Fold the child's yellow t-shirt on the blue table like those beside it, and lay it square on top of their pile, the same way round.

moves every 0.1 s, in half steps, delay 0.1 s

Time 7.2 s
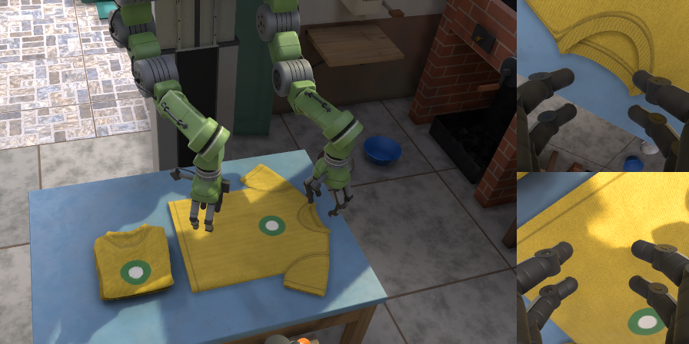C543 R489758470500600501518499598050t518467647i518533647m482533647r482467647e452701538 L567763493500600501425500567050t518533646i518467646m482467646r482533646e542714566

R490512456497472500500 L487502456497530500500
R490512456497474500500 L487502456499530502500
R491512454498474499500 L489500457500530500500
R491514454498472499500 L487500456498530499500
R490514456500472500500 L487502456498530499500
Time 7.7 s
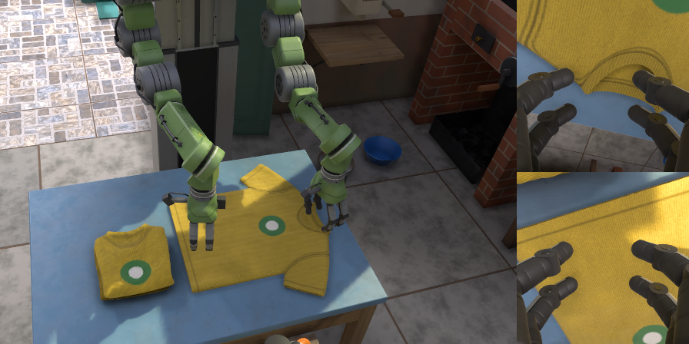C543 R487761457500600501493499600051t518467647i518533647m482533647r482467647e455700529 L564764481500600501447499585050t518533646i518467646m482467646r482533646e543711556

R491512459500474500500 L489502460499528502500
R492508460497476500500 L490500463499526502500
R495508469497480500500 L491500471498522499500
R495506479498486499500 L492500480498516499500
R497502490498492499500 L497498490
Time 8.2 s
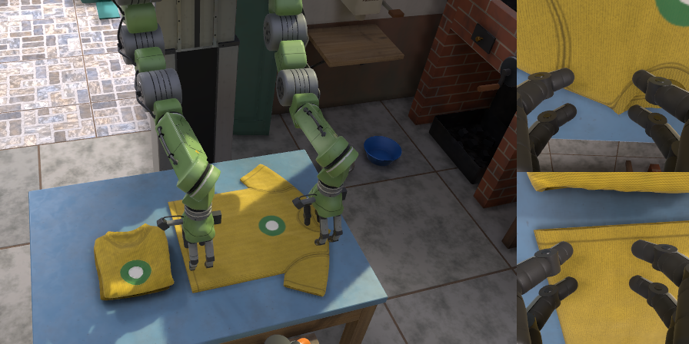C543 R485765447500600500472499596051t518467647i518533647m482533647r482467647e456698519 L561765471500600500468500595050t518533646i518467646m482467646r482533646e543708547

R498498499
L500498503500500500500
hold
hold
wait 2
R499498504 L499498504
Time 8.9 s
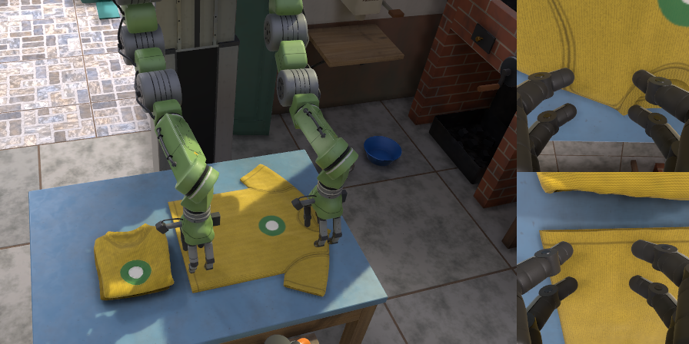C543 R485765446500600500470500595051t518467647i518533647m482533647r482467647e456698518 L561765470500600500470500595050t518533646i518467646m482467646r482533646e544707545

hold
hold
hold
R499502502 L499502502
R499506502 L499506502
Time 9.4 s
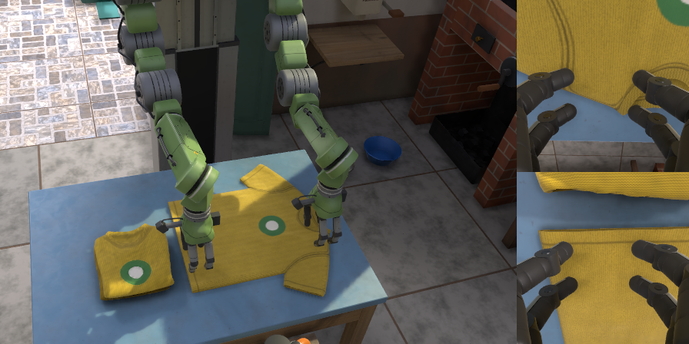C543 R485765446500600500470500595051t518467647i518533647m482533647r482467647e456698518 L561765470500600500470500595050t518533646i518467646m482467646r482533646e543707546

R500510503 L499510502
R500512503 L500514503
R500516503e502496494 L499516502
R500516500e502496494 L499516502
R500516500 L499516502
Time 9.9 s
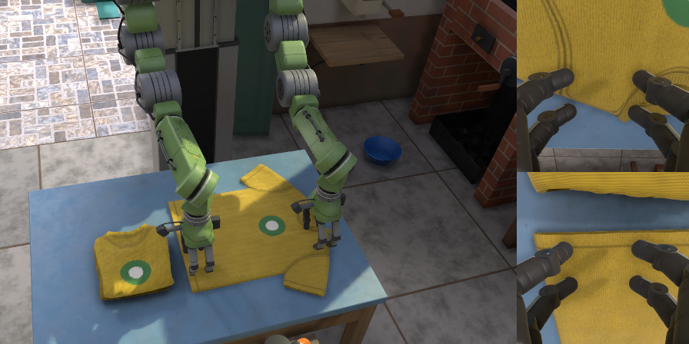C543 R485768446500600500470500595051t518467647i518533647m482533647r482467647e456698518 L561768470500600500470500595050t518533646i518467646m482467646r482533646e543708546

R500518503 L499516502
R500514503 L499514502
R500514503 L499514502
R499510502 L499512504
R499508502 L499508502
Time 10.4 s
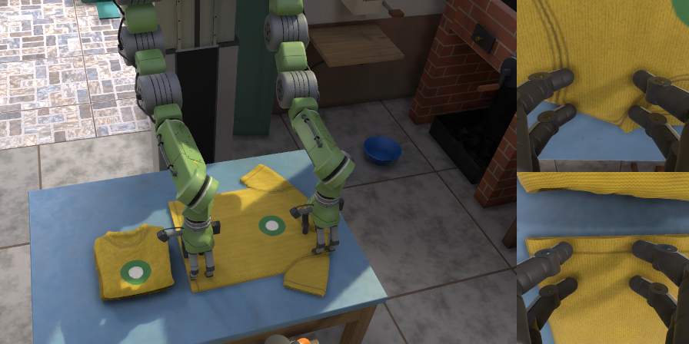C543 R486773446500600500470500595051t518467647i518533647m482533647r482467647e457699518 L561773470500600500470500595050t518533646i518467646m482467646r482533646e543709546

hold
hold
Rt500503499i500497500m500497500r500503500 Lt500497500i500502500m500502500r500498500
Rt500506499i500495500m500495500r500505500 Lt500495500i500504500m500505500r500496500
Rt500505500
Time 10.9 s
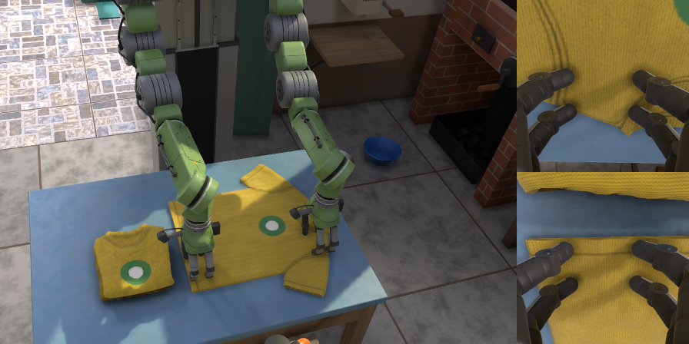C543 R486773446500600500470500595048t518468646i518532646m482532646r482468646e457700518 L561773470500600500470500595049t518532646i518468646m482468646r482533646e543709545

Rt500504500i500495500m500495500r500505500 Lt500495500i500504500m500505500r500496500
Rt500504500i500495500m500495500r500505500 Lt500495500i500504500m500505500r500496500
Rt500505500m500495500r500505500 Lt500495500i500504500m500505500r500496500
Ri500495500m500495500r500505500 Lt500495500i500504500m500505500r500496500
Rt500504500i500496500m500495500r500505500 Lt500495500i500504500m500505500r500496500
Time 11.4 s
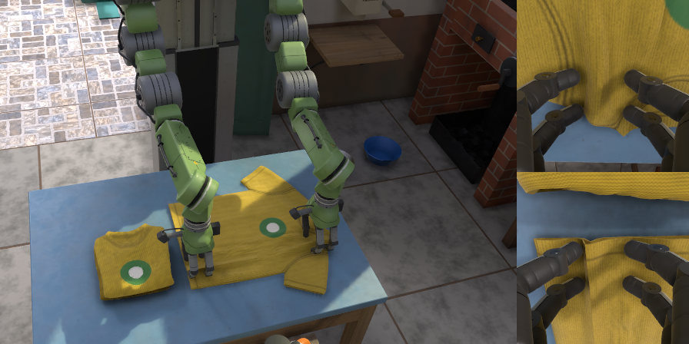C543 R485773446500600500470500595034t518476646i518526646m482526646r482475646e457700517 L561773470500600500470500595036t518525647i518473646m482475646r482527646e543709545

Rt500504500i500496500m500496500r500505500 Lt500495500i500504500m500505500r500496500
Rt500504500i500496500m500496500r500505500 Lt500495500i500504500m500505500r500496500
Rt500504500i500496500m500496500r500505500 Lt500495500i500504501m500505500r500496501
Rt500504500i500496500m500496500r500505500 Lt500495500i500504501m500505500
Rt500504500i500496500m500496500r500505500 Lt500495500i500504500m500505500r500496500
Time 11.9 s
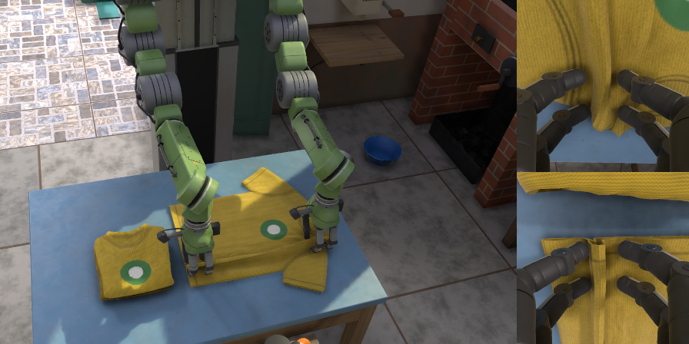C543 R485773446500600500470500595023t518482646i518520646m482520646r482482646e457700518 L561773470500600500470500595024t518518647i518478646m482481647r482521646e543709545

Rt500504500i500496500m500496500r500505500 Lt500495500i500505500m500505500r500495500
Rt500504500i500496500m500496500r500505500 Lt500495500i500505500m500505500r500495500
Rt500504500i500496500m500496500r500505500 Lt500495500i500505500m500505500r500496500
Rt500504500i500496500m500496500r500505500 Lt500495500i500505500m500505500r500496500
Rt500504500i500496500m500496500r500505500 Lt500495500i500505500m500505500r500496500
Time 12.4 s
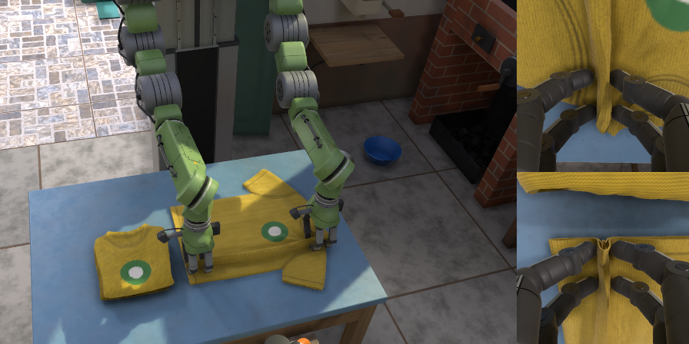C543 R485773446500600500470501595011t518488646i518515646m482515646r482489646e457700518 L561773470500600500470500595011t518511647i518485646m482488647r482515646e543709545

Rt500504500i500496500m500496500r500505500 Lt500495500i500505500m500505500r500496500
Rt500504500i500496500m500496500r500505500 Lt500494500i500505500m500505500r500496500
Rt500504500i500496500m500496500r500505500 Lt500494500i500505500m500506500r500496501
Rt500505500i500495500m500495500r500506500 Lt500498499i500506499m500507499r500495500
Rt500505500m500494500r500507500 Li500507499m500508499r500494500
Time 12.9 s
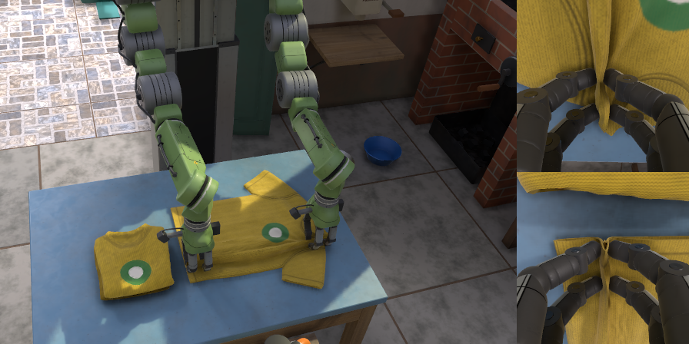C543 R486773446500600499470501595003t518492647i518512647m482512647r482493648e457700518 L561773470500600500470500595003t518506648i518488648m482492648r482512647e543709545

Rt500506499i500494499m500493499r500503499 Li500503499m500504499r500492499
Rt500504498i500496498m500495498r500506497 Lt500490496i500511495m500512494r500488495
Rt500515492i500478490m500478489r500523488 Lt500478489i500527485m500529482r500472484
Rt500526484i500463477m500463477r500538475 Lt500469480i500540471m500542467r500459470
R499506504t500533477i500454466m500455465r500547462 Lt500467477i500544466m500545463r500456466
Rm500455466r500546463 Li500544467m500545464r500456467
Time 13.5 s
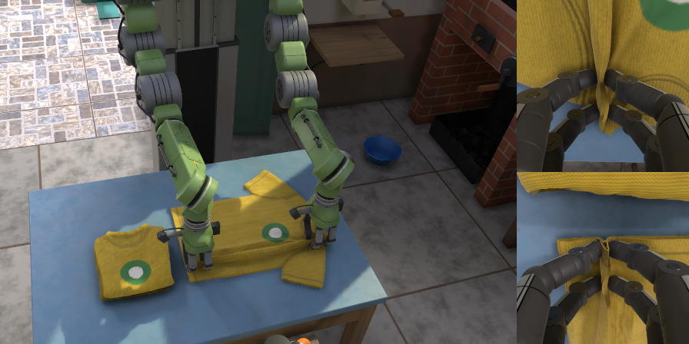C543 R486773446500600499470501595000t518495647i518511647m482511648r482494648e457700517 L561773470500600500470500595000t518506647i518490647m482493648r482510647e543709545

hold
Ri500455467
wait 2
R499498504 L499498504
R499490504 L499490504500500500500
R498480503 L500480503
R498470503497500500500 L500470503497500500500
R499464502 L500462503
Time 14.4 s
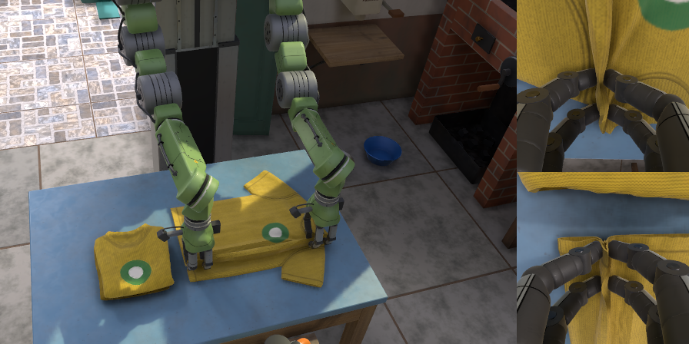C543 R486771446500600500470500595000t518495647i518511647m482511647r482494648e457699518 L561771470500600500470500595000t518506647i518490647m482493648r482510647e543709546

R500462503497500498500 L499460504496500499500
R499462502 L500462503
R499464502497500500500 L500464503498500499500
R499464502 L499464502498500499500
R499462502498500499500 L499464502
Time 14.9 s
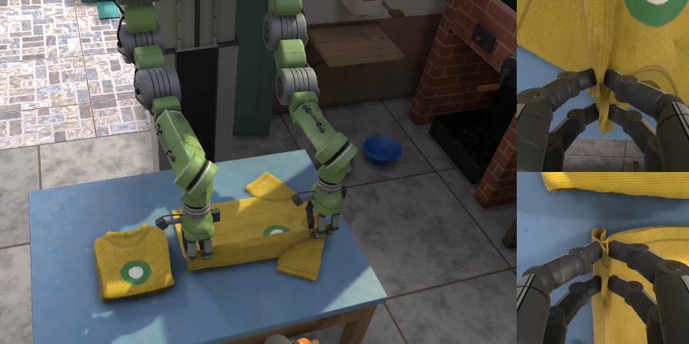C543 R485762446501600497470503595000t518495647i518511647m482510647r482494648e456697520 L561762470501600497470503595000t518506647i518490647m482493648r482510647e543707547

R499464502498500499500 L499464502498500499500
R500468503 L500468503498500499500
R500474503497500500500 L500474503
R499480502 L502478501
R499488502 Le502504497
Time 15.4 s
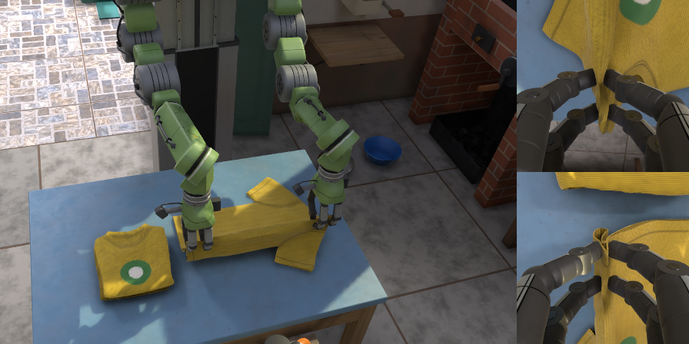C543 R485754446501600495470505595000t518495647i518511647m482510647r482494648e456694521 L561754470502600495470505595000t518506647i518490647m482493648r482510647e543705547

hold
L499498502
hold
hold
hold
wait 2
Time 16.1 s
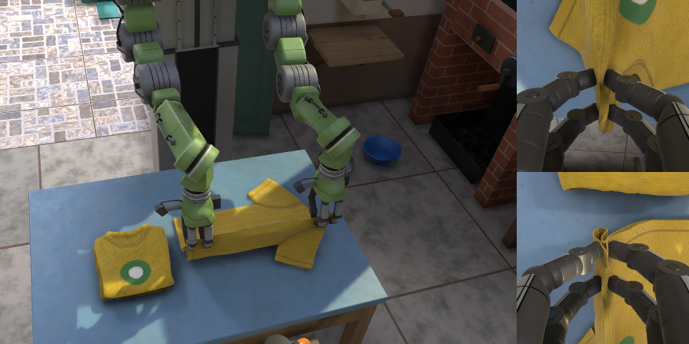C543 R485752446501600495470505595000t518495647i518511647m482510647r482494648e455694521 L561752470502600496470505595000t518506647i518490647m482493648r482510647e543705547

R499490502498502499500 L500492500496502499500
R498480503494502498500 L500482500494502498500
R496470505492504497500 L500470497491504499500
R494464505490504497500 L499462494490504497500
R492458504488506496500 L499458492488506496500
R492456504487506498500 L495456489488506496500t500468478
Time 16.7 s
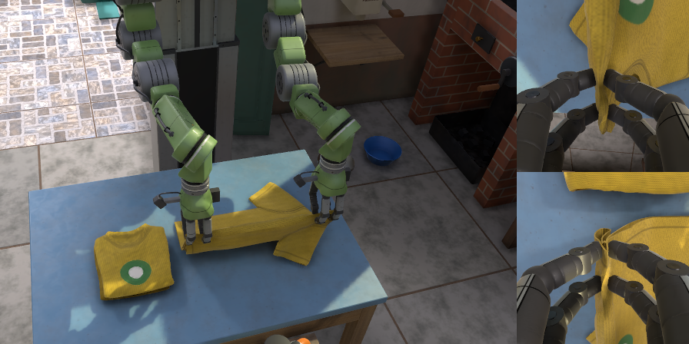C543 R485747446503599490472511595000t518495647i518511647m482510647r482494648e454694524 L561747469503599490472510596000t518506647i518490647m482493648r482510647e543705548

R492458504487506498500 L497456488487506498500
R492460504488506496500 L497458488485506497500
R491460506488506496500 L495460486486506495500
R491460506487508498500 L493460485488508496500
R491462506488510499500 L495460484488510499500
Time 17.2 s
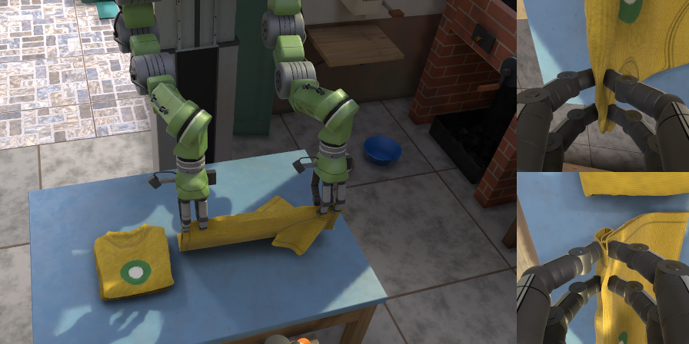C543 R483736447505597478478523595000t518495647i518510647m482510647r482494648e452694530 L560736465505597478478523595000t518506647i518490647m482493648r482510647e542704549

R488464506488510499500 L496462482488510499500
R488464506490510500500 L492466480488510499500
R485466507490512500500 L489466477490512500500
R485466507491512499500 L489466477490512500500
R484466505491512499500 L488466476488512499500
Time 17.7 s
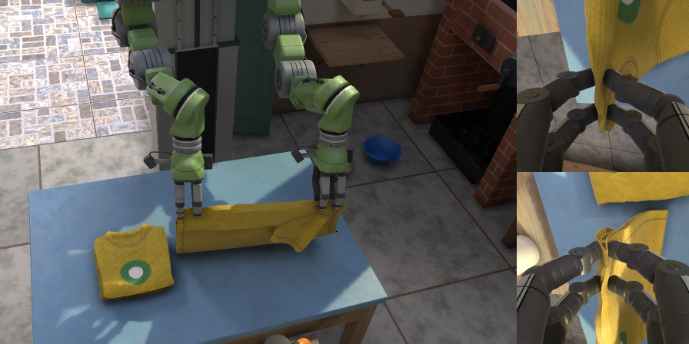C543 R480727448503595468487532594000t518495647i518510647m482510647r482494648e450694535 L558727459504595468487532594000t518506647i518490647m482493648r482510647e542702547

R483468507490512500500 L486468475488512499500r500457468
R481468509490512500500 L486466472490512500500
R483468510490512500500 L484466471490512500500
R484468508490512500500 L484468471488512499500
R483470507490512500500 L483470473488512499500
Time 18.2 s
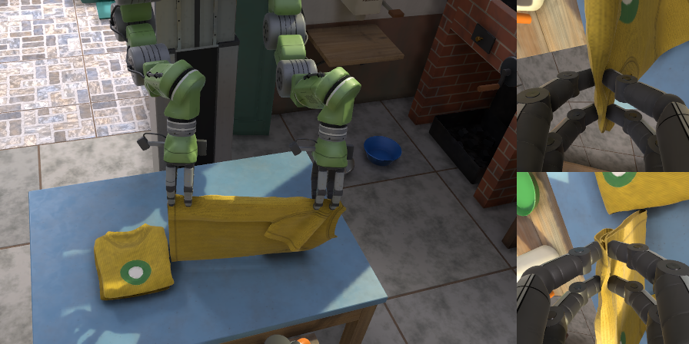C543 R475718449500591459497541591000t518495647i518510647m482510647r482494648e448693539 L555718451500591460497540591000t519506647i518489647m482493648r482510647e542699543

R484472508490512500500e499498504 L483470473488512499500e501498478
R484470508490512500500 L483470473490512500500
R486472509490514500500 L483470473490512500500
R486472509490514500500 L484470474490514500500
R486472509492514501500 L483472475490514500500
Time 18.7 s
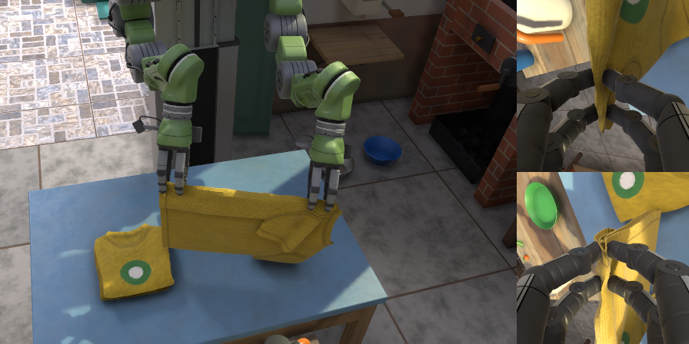C543 R471711450495587451507549587000t518495647i518510647m482510647r482494648e447694543 L550711443496587452507548587000t519505647i518489647m482493648r482510647e542697538

R487470508492514501500 L483472475492514501500
R489472509493514503500 L482470474490514503500
R490474510493514503500 L480470473490514503500
R489472512493514503500 L482474474492514501500
R487474511492514501500 L480472473492514501500
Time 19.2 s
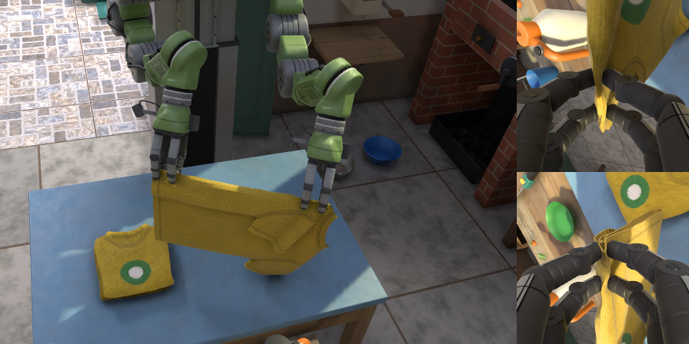C543 R468704452488583446517555582000t518495647i518510647m482510647r482494648e448694544 L545704436488583446517555582000t519505647i518489647m482493648r482510647e542692534

R489474509492514501500 L479474475493514503500
R490476510493514503500 L477474474492514504500
R490474510493514503500 L477474474490514503500
R490476510493514503500 L479476475492514501500
R492478511493512503500 L481478479492512501500
